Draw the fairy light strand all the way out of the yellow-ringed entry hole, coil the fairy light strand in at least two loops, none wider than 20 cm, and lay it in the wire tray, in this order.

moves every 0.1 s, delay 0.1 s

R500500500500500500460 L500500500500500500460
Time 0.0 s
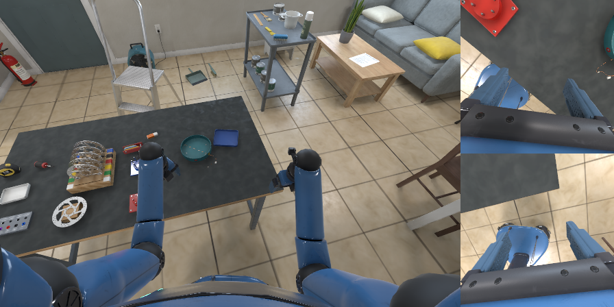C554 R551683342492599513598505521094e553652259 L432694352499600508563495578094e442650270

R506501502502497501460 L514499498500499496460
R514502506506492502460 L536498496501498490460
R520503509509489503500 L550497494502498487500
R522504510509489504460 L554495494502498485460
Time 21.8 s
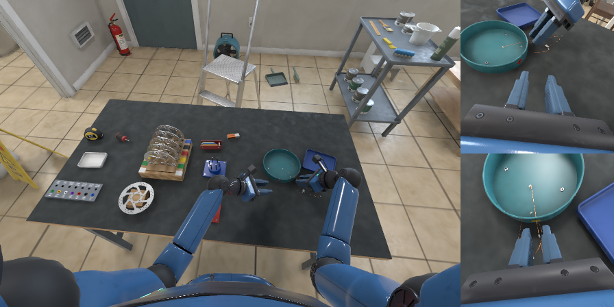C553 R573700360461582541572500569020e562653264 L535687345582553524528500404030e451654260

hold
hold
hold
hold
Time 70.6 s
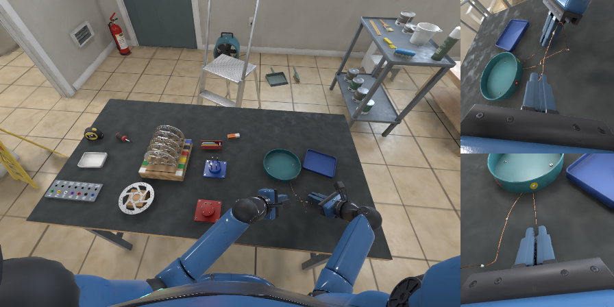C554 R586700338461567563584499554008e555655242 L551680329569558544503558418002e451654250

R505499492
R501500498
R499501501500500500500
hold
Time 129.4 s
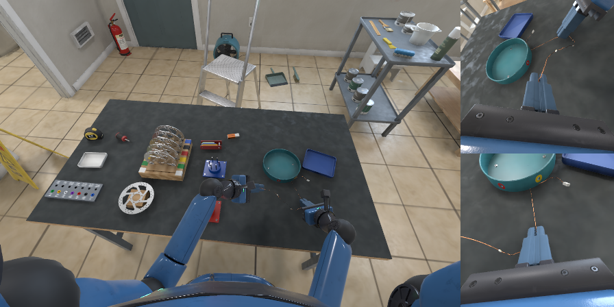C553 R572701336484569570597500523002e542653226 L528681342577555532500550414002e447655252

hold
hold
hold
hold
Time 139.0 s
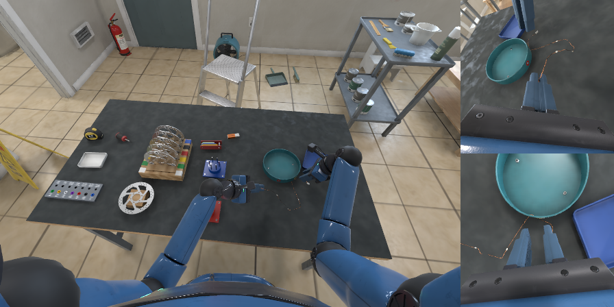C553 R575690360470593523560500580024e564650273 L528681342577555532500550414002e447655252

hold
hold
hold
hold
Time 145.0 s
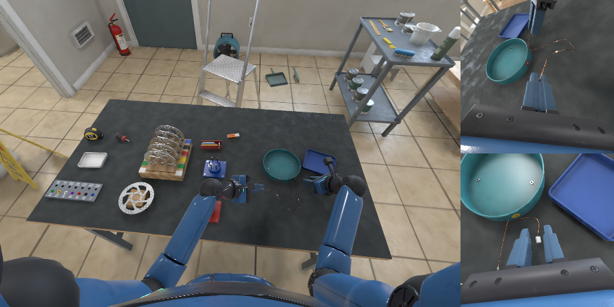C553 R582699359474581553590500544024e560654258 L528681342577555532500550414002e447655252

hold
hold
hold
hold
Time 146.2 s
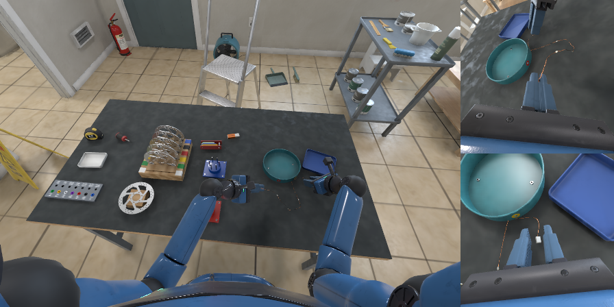C553 R582699359474581553590500544024e560654258 L528681342577555532500550414002e447655252

hold
hold
hold
hold
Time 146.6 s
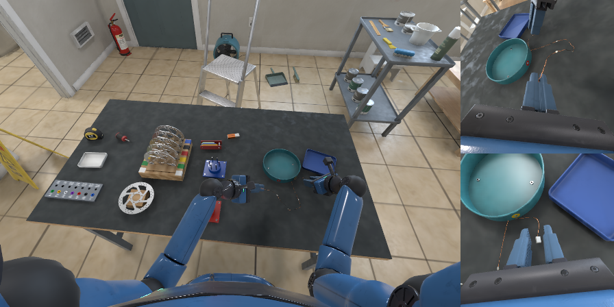C553 R582699359474581553590500544024e560654258 L528681342577555532500550414002e447655252

hold
hold
hold
hold
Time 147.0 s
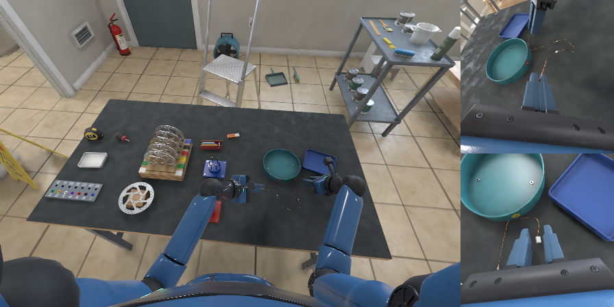C553 R582699359474581553590500544024e560654258 L528681342577555532500550414002e447655252

hold
hold
hold
hold
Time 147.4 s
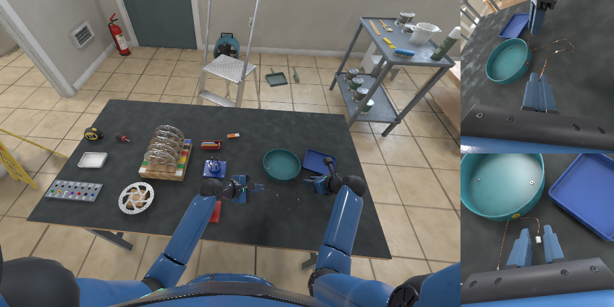C553 R582699359474581553590500544024e560654258 L528681342577555532500550414002e447655252

hold
hold
hold
hold
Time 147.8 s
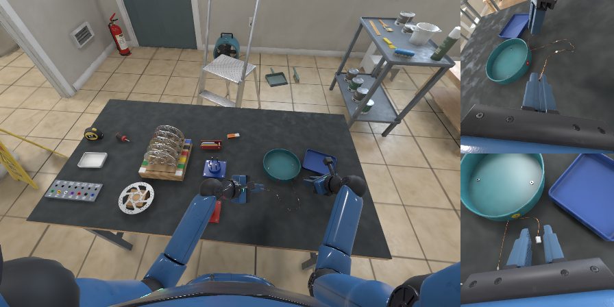C553 R582699359474581553590500544024e560654258 L528681342577555532500550414002e447655252

hold
hold
hold
hold
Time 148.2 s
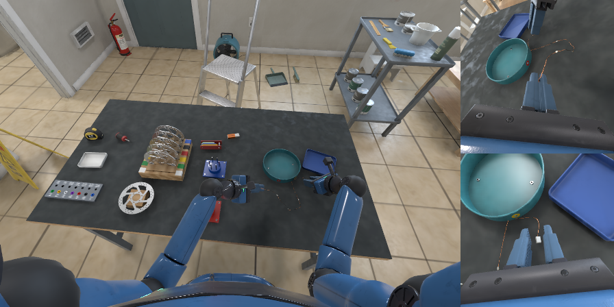C553 R582699359474581553590500544024e560654258 L528681342577555532500550414002e447655252

R499503501499499499500
R499506501498498499500
R499507501498497499500
R499506501499497499500
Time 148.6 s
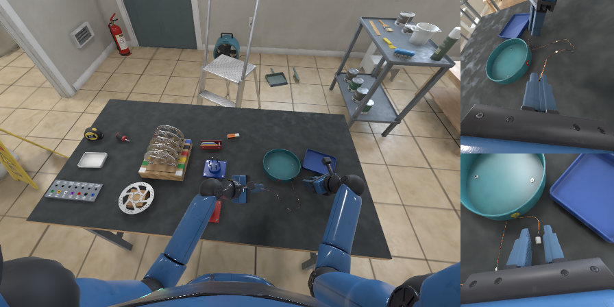C553 R582700360474582551589500546024e560654259 L528681342577555532500550414002e447655252

R499504500
hold
hold
hold
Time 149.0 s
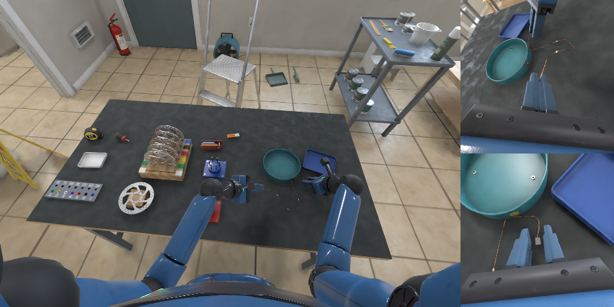C553 R581702360473582550588500548024e560654260 L528681342577555532500550414002e447655252

R500500500499500500500
hold
hold
hold
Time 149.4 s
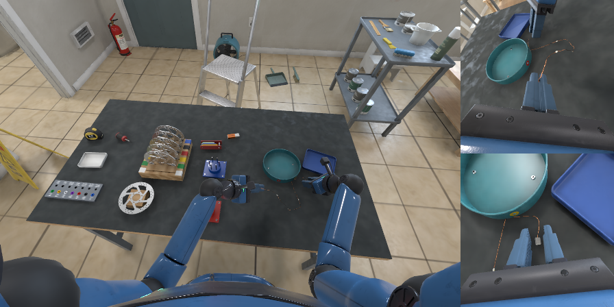C553 R581702360473583549588500548024e560654260 L528681342577555532500550414002e447655252

R500499500500500500476
hold
hold
hold
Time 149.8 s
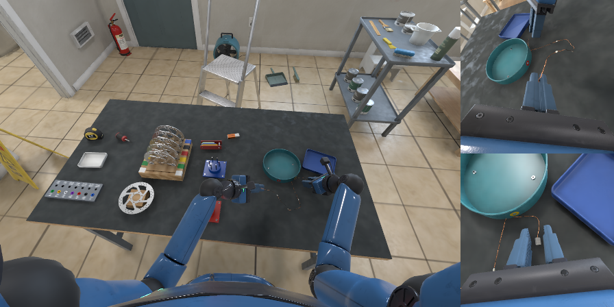C553 R581702360473583549588500548019e561654260 L528681342577555532500550414002e447655252

hold
hold
hold
hold
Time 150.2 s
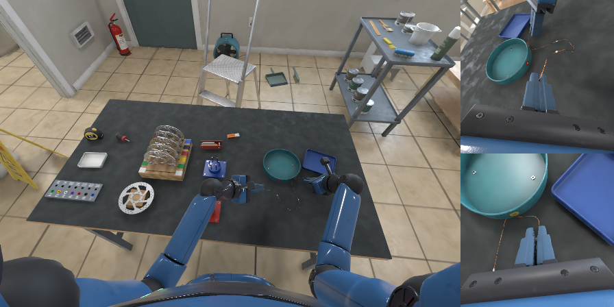C553 R581702360473583549588500548008e561654260 L528681342577555532500550414002e447655252

hold
hold
hold
hold
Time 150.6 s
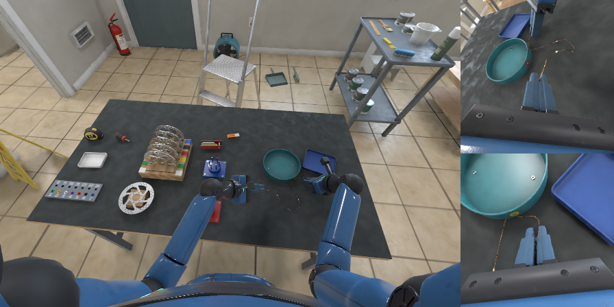C553 R581702360473583549588500548008e561654260 L528681342577555532500550414002e447655252

hold
hold
hold
hold
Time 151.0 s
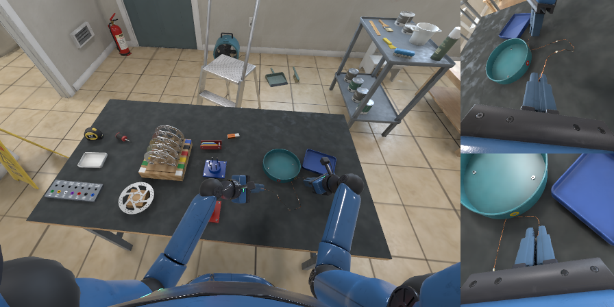C553 R581702360473583549588500548008e561654260 L528681342577555532500550414002e447655252

hold
hold
hold
hold
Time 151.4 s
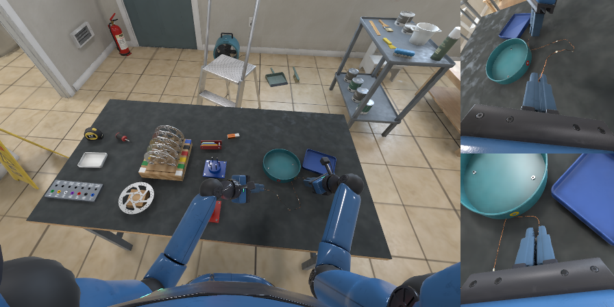C553 R581702360473583549588500548008e560654260 L528681342577555532500550414002e447655252

hold
hold
hold
hold
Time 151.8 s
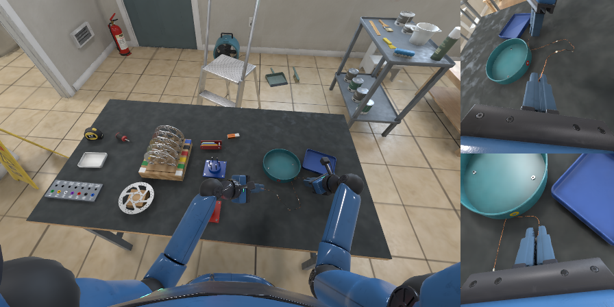C553 R581702360473583549588500548008e560654260 L528681342577555532500550414002e447655252

hold
hold
hold
hold
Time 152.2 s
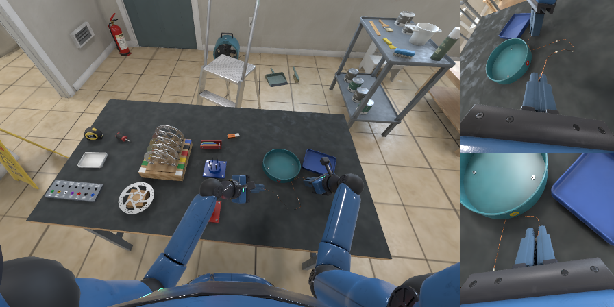C553 R581702360473583549588500548008e560654260 L528681342577555532500550414002e447655252

hold
hold
R500498492503497501500
R501497483505494502500
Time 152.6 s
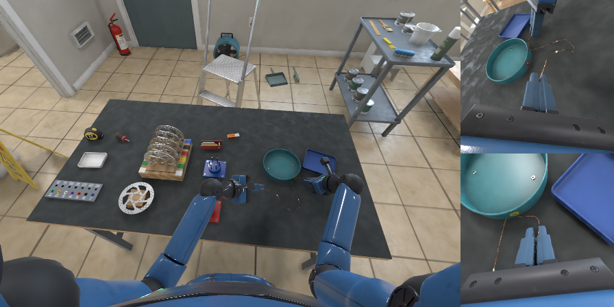C553 R581702360473583549588500548008e561654260 L528681342577555532500550414002e447655252

R502497480505492503500
R501496481504493503500
R499496481504495503500
R497496482503497502500
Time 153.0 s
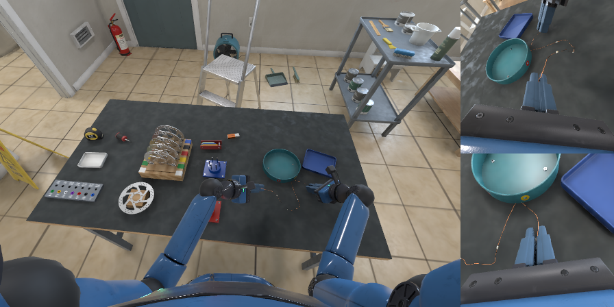C553 R582700351464577552582500557008e559655255 L528681342577555532500550414002e447655252

R494495483502500502500
R493492486501502501500
R494487494498502498500
R496484500494502496500
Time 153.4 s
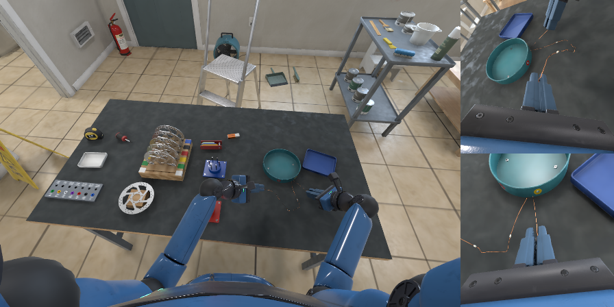C554 R582697341464575555583500555008e557655245 L531680340578555530498550414002e448655251

R497483503493501496500
R497482505493501496500
R496482506493501495500
R496482506493500495500
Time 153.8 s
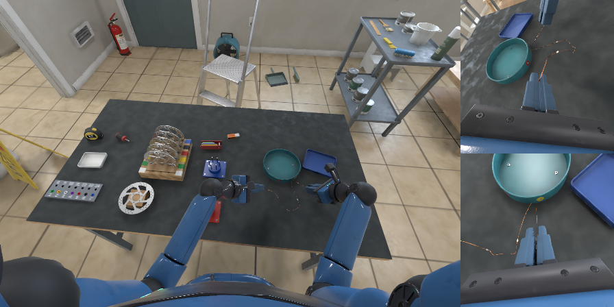C553 R577690347469582547583500555008e556655250 L528681342577555532500550414002e447655252

R495484507492500495500
R494485509492501495500
R494485510492501495500
R494485511493500495500
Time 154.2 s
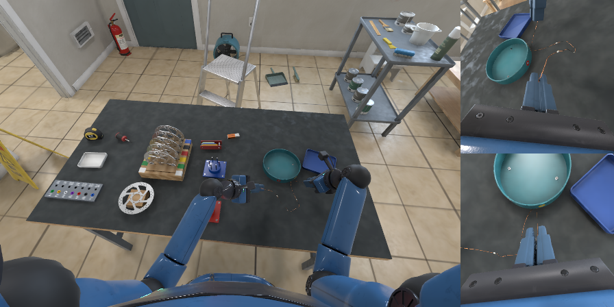C553 R575685350474588539584500555008e558654257 L528681342577555532500550414002e447655252

R494484510494500496500
R494483510496500497500
R494482510497500498500
R494481509498500499500
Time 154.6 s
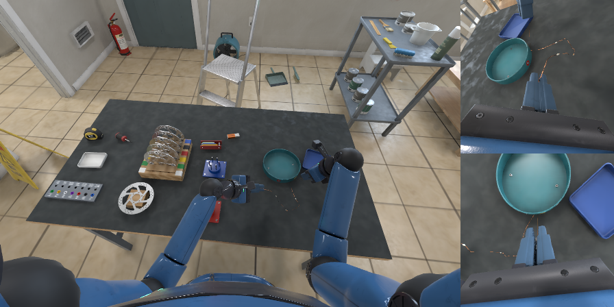C553 R571679355480593530583500555008e559653265 L528681342577555532500550414002e447655251

R497486505499500499500
L500499499
hold
hold
